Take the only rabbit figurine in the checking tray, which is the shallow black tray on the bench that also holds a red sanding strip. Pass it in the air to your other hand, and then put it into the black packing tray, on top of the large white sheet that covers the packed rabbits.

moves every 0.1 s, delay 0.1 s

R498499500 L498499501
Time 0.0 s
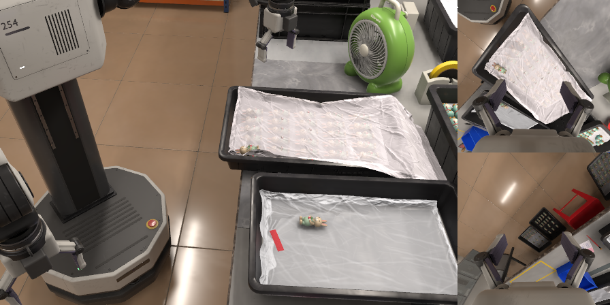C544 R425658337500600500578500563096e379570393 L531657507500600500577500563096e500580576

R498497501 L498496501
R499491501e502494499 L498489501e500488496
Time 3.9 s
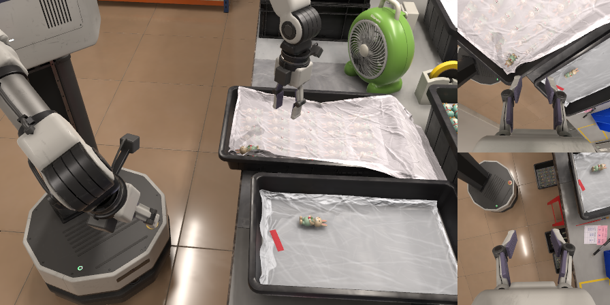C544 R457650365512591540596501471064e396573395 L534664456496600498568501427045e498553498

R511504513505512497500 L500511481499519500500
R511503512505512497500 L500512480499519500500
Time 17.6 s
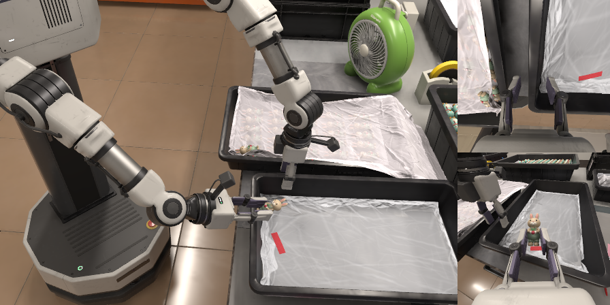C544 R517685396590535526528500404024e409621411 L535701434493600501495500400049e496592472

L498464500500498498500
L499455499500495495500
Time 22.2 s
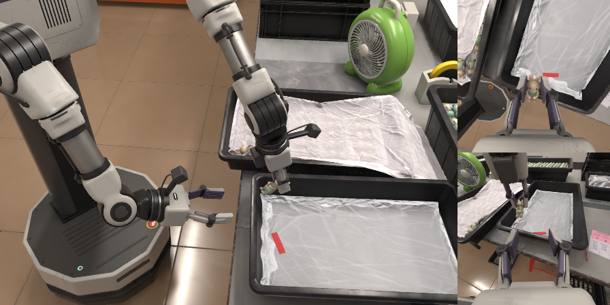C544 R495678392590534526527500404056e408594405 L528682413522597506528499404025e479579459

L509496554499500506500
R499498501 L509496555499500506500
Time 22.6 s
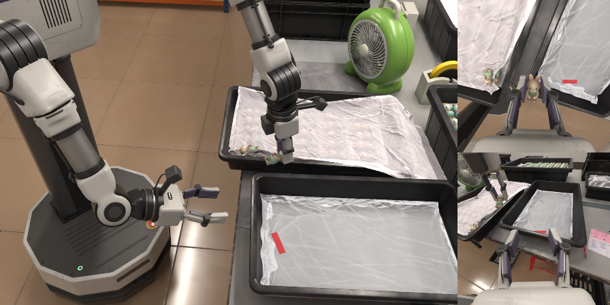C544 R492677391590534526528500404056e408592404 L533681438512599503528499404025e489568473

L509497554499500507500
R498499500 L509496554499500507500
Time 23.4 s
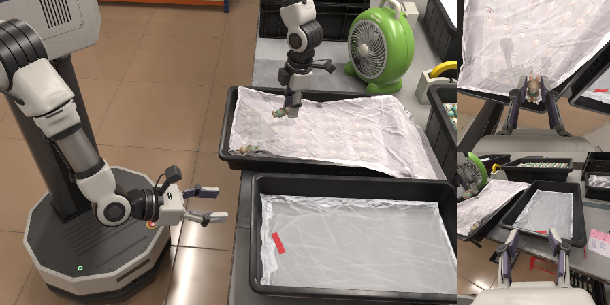C544 R492677391590534526528500404056e407592404 L541684482493600497528499404025e510565515

L503540520500500504500
L501538510500500503500
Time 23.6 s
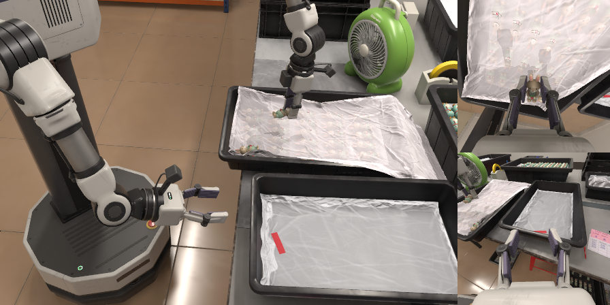C544 R492677391590534526528500404056e407592404 L542692488489599497528500404025e513571520

L499530504
L499521501499500500500
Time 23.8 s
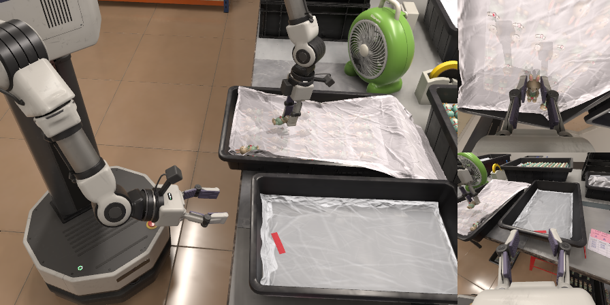C544 R492677391590534526528500404056e407592404 L543699489487599497528501404025e515578517

L498514501
L498509501
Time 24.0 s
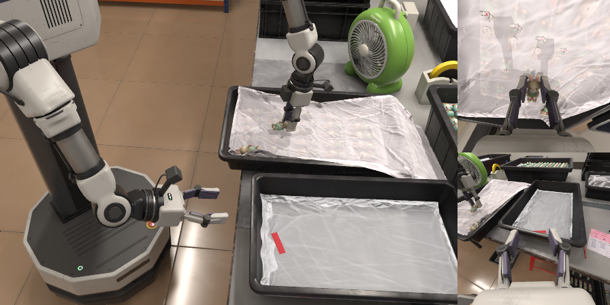C544 R492677391590534526528500404056e407592404 L543705489487599496527500404025e515583515

L499506500
L499502500
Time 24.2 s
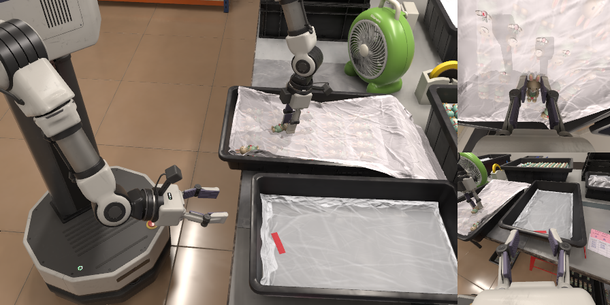C544 R492677391590534526528500404056e407592404 L543707489487599496527500404025e516584514

hold
hold
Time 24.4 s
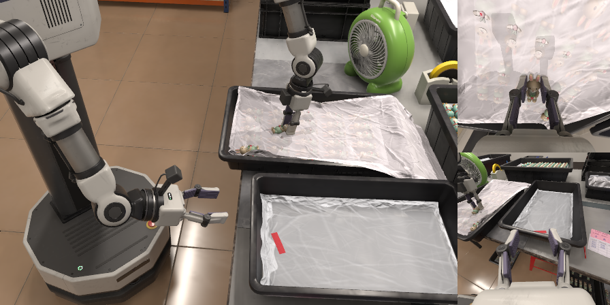C544 R492677391590534526528500404056e407592404 L543708489487599496528500404025e516585513

hold
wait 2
R500500500 L498499499
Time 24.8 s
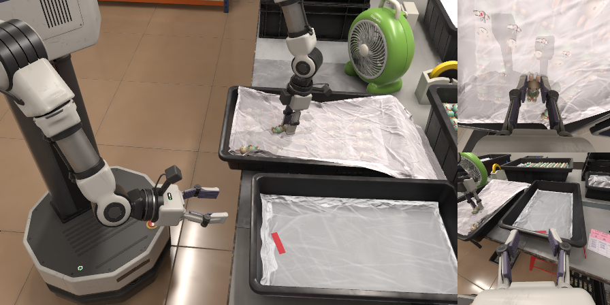C544 R492677391590534526528500404056e407592404 L543707489487599496528500404025e516585513

hold
L499498500
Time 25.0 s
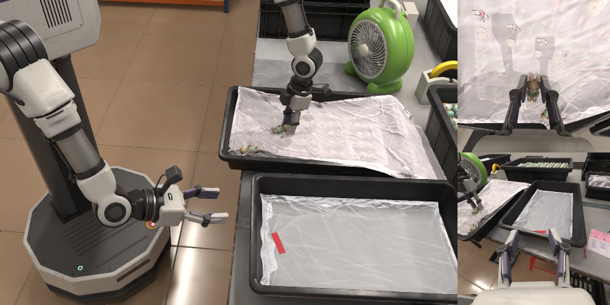C544 R492677391590534526528500404056e407593404 L543708489487599496527500404025e516585513

hold
hold
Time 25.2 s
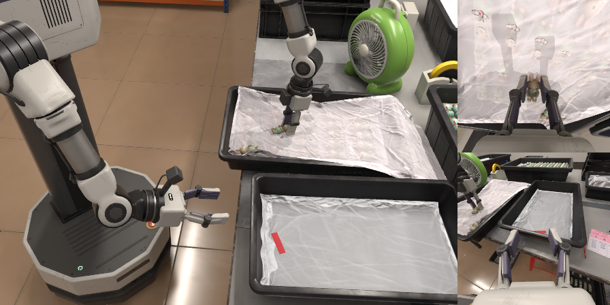C544 R492677391590534526528500404056e407593404 L543708489487599496527500404025e516585513

L498498500500500500523
R499499500
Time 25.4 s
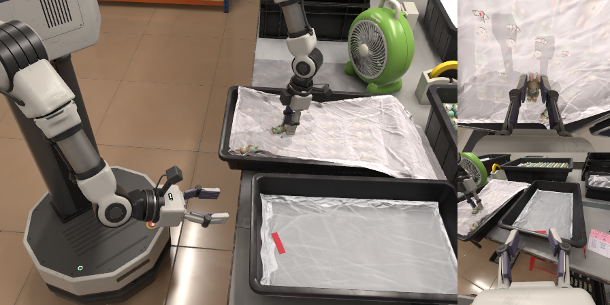C544 R492677391590534526528500404056e407593404 L543707489487599496528500404025e516585513

hold
hold
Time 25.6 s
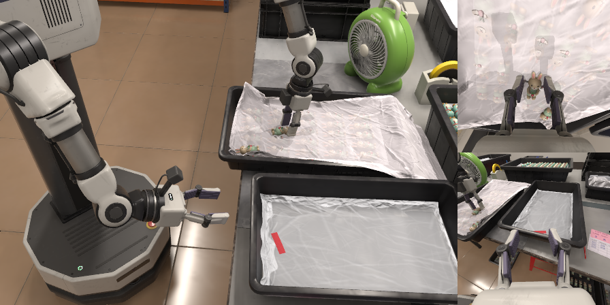C544 R492677391590534526528500404056e407593404 L543707489487599496527500404047e516585513

hold
L499495501
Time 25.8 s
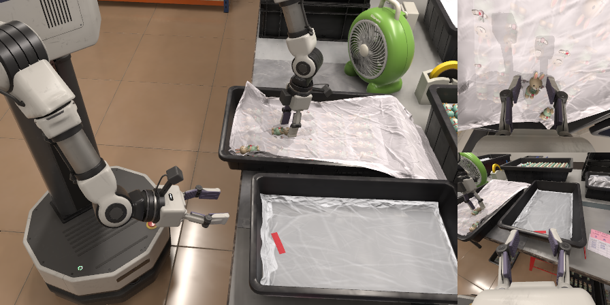C544 R492677391590534526528500404056e407593404 L543707489487599496527500404048e516585513

L499489501
L498482501
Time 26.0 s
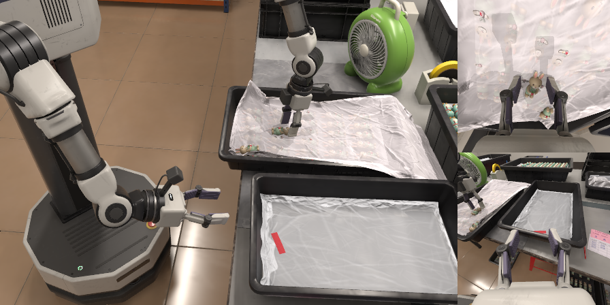C544 R492677391590534526528500404056e407593404 L543707489487599496527500404048e516585513

L498476501
L498467500
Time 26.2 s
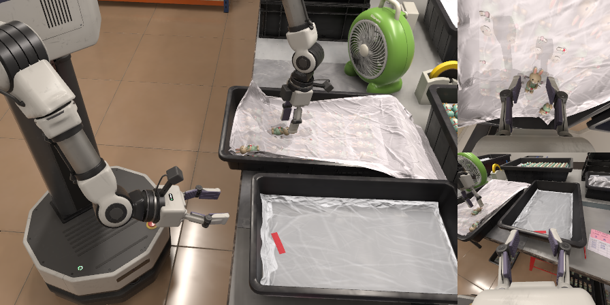C544 R492677391590534526528500404056e407593404 L543703489487599496528500404048e515582515

L498460500
L498458500
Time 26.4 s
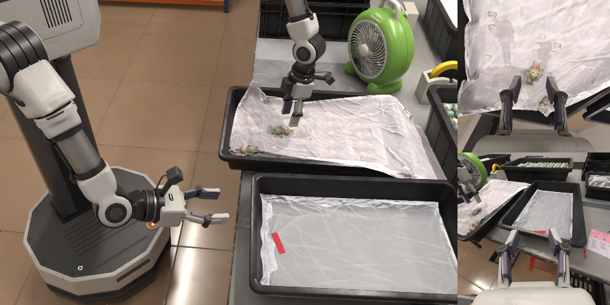C544 R492677391590534526528500404056e407593404 L543695489487599496527500404048e515577518

L498460501
L498468501
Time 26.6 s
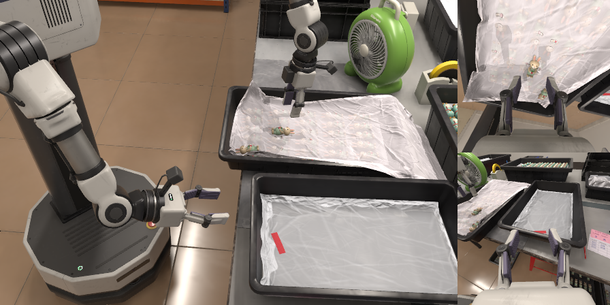C544 R492677391590534526528500404056e407593404 L543689489487599496527499404048e514571523

L499477501
L499488501
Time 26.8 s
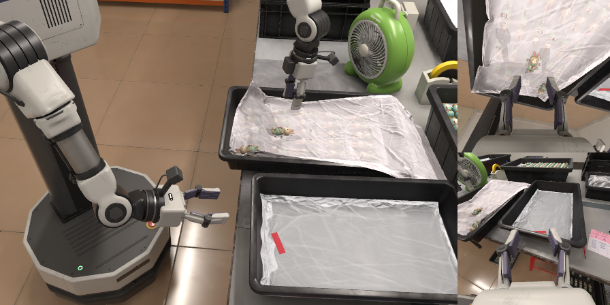C544 R492677391590534526528500404056e407593404 L543681489487599496528499404048e513567527

L499495500
hold
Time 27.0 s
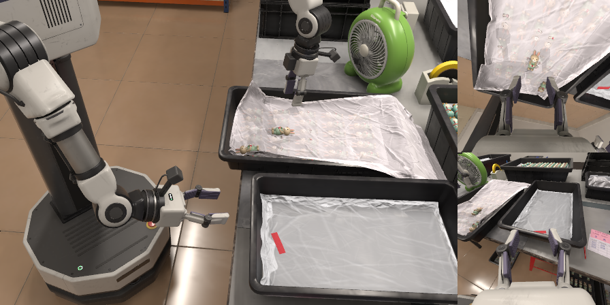C544 R492677391590534526528500404056e407593404 L543679489487599496528500404048e512565528

hold
hold
